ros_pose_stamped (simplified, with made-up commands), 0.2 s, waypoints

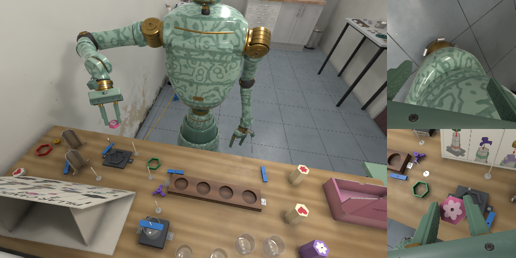R 493 -285 1030, 56 32 -76, 49 -87 0, 35. L 39 289 473, 39 -18 -90, 61 -68 40, 110. Base. Camera 931 103 1522, -68 -11 -72, -18 98 3
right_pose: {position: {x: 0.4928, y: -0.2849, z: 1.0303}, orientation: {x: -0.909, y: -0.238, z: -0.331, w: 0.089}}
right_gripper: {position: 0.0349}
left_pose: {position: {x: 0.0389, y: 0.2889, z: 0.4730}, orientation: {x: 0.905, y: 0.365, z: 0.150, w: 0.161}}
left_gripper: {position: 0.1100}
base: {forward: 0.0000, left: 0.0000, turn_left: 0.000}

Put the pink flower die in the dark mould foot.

right_pose: {position: {x: 0.4977, y: -0.2858, z: 1.0289}, orientation: {x: -0.909, y: -0.238, z: -0.331, w: 0.089}}
right_gripper: {position: 0.0251}
base: {forward: 0.0000, left: 0.0001, turn_left: 0.000}
